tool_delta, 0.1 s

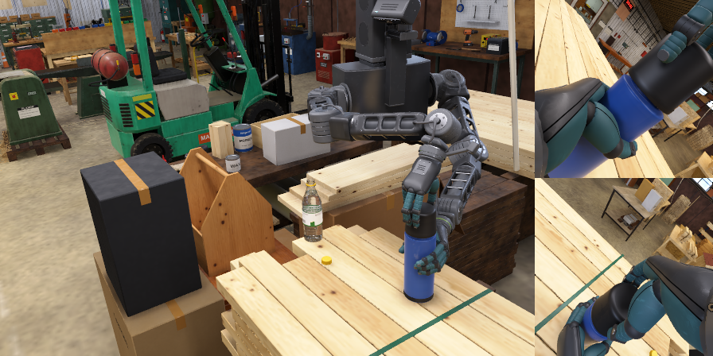R 333 579 1017, 1 100 2, -73 2 -68, 65, tips 14 5 124, 24 85 125, 6 86 126, -10 43 56. L 312 694 1015, -92 23 -33, -34 0 94, 52, tips 15 -18 123, 21 -91 126, 4 -78 125, -12 -85 122. Base. Camera 2090, -3 40 91, 100 8 0

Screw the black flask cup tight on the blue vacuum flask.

R499501500498501542485t506538494i498481498m500483496r500500500 L499499500500500500485t500474495i500510501m500509498r500505500 B500500500
